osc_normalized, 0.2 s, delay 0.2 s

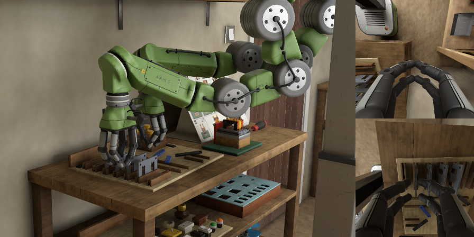R 414 281 125, -1 0 -100, 100 7 -1, 13, tips 18 -15 147, 18 15 146, -18 15 147, -18 -15 147. L 332 499 135, -1 -1 -100, 0 100 -1, 0, tips 18 7 146, 18 -6 146, -18 -6 146, -18 7 145. Base. Camera -519 1406 536, 58 -79 -22, -80 -59 2

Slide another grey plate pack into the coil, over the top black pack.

[0.001, -0.001, -0.021, 0.000, 0.000, 0.000, 0.79, 0.000, 0.000, 0.000, 0.000, 0.000, 0.000, 0.000, 0.000, 0.000, 0.000, 0.000, 0.000, 0.001, 0.004, -0.002, 0.000, 0.000, 0.000, 1.00, 0.000, 0.000, 0.000, 0.000, 0.000, 0.000, 0.000, 0.000, 0.000, 0.000, 0.000, 0.000, 0.000, 0.000, 0.000]
